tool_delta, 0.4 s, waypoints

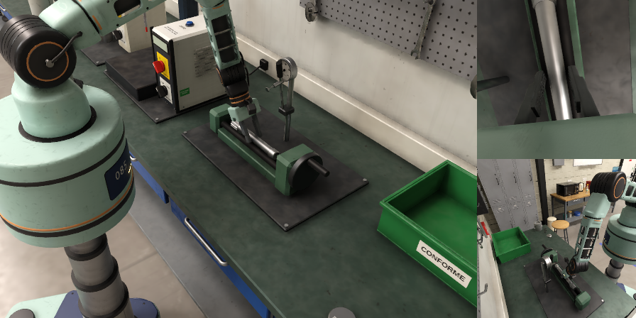R 56 856 1148, 33 89 -31, -80 9 -59, 32. Camera 919, 0 63 78, 100 0 0

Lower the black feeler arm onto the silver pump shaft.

R502501501
